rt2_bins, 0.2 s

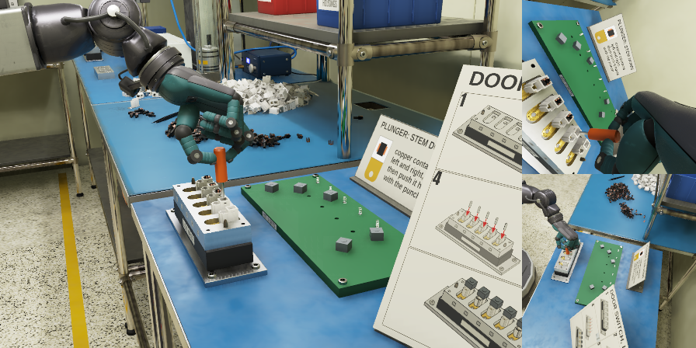R 692 -149 127, -3 -53 -85, 100 0 -3, 0, tips 18 35 104, 19 60 104, 7 32 71, -8 28 65, -17 31 56. Base. Camera 504 -839 368, 31 89 -34, 94 -34 -4

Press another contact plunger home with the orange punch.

0 128 135 132 128 128 128 254 128 128 128 128 128 128 128 128 128 128 128 128 128 128 128 128 128 128
